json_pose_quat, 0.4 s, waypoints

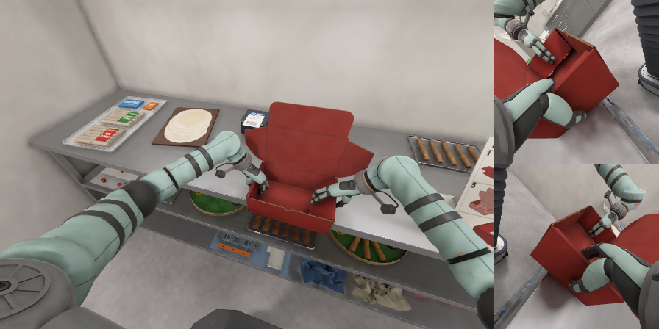R 516 -95 908, 0 0 -100, 2 100 0, 53, tips 5 28 103, 18 98 100, 4 89 104. L 524 149 877, 1 2 -100, -2 100 2, 3, tips 12 -31 103, 18 -46 103, 3 -48 103. Base. Head 19 41. Camera 103 26 1441, 67 25 -70, 32 -95 -2
{"right": {"position": [0.516, -0.095, 0.908], "rotation": [0.002, -0.012, -1.000, -0.002], "gripper": 0.053, "thumb": [0.005, 0.028, 0.103], "index": [0.018, 0.098, 0.100], "middle": [0.004, 0.089, 0.104]}, "left": {"position": [0.524, 0.149, 0.877], "rotation": [0.003, -0.008, 1.000, 0.010], "gripper": 0.003, "thumb": [0.012, -0.031, 0.103], "index": [0.018, -0.046, 0.103], "middle": [0.003, -0.048, 0.103]}, "base": [0.000, 0.000, 0.000], "head": [0.331, 0.719]}

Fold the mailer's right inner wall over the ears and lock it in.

{"right": {"position": [0.517, -0.095, 0.906], "rotation": [0.000, -0.012, -1.000, 0.001], "gripper": 0.052, "thumb": [0.004, 0.027, 0.103], "index": [0.018, 0.099, 0.100], "middle": [0.004, 0.085, 0.104]}, "left": {"position": [0.522, 0.151, 0.866], "rotation": [-0.001, -0.007, 1.000, 0.002], "gripper": 0.000, "thumb": [0.018, -0.064, 0.084], "index": [0.016, -0.028, 0.094], "middle": [0.004, -0.040, 0.099]}, "head": [0.328, 0.720]}
